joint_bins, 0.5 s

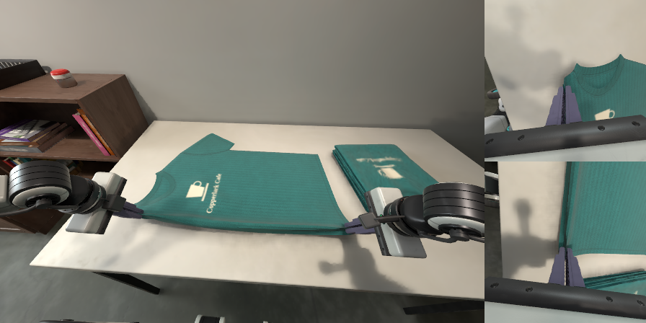R joints 106 76 -122 139 -117 69 -23, 368 -289 53, 30 0 -95, 95 1 30, 4. L joints 89 88 -104 136 -115 69 -37, 367 342 52, 30 0 -95, 95 0 30, 3. Torso joints 336. Base. Camera 152 6 508, 71 5 -70, 7 -100 0

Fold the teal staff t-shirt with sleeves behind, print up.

117 130 122 133 116 126 136 2 117 133 121 132 119 121 130 0 128 128 128 128
